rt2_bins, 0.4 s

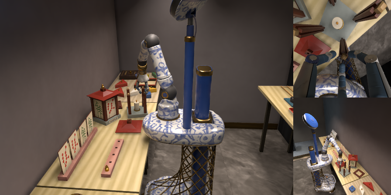R 262 -311 217, -2 0 -100, -97 -25 2, 36, tips 0 -26 147, 23 13 146, -23 13 147. Base. Camera 6 1474 920, 12 -91 -39, -99 -12 -3

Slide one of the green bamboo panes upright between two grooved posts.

0 150 154 146 129 126 181 190 128 128 128 128 128 128 128 128 128 128 128 128
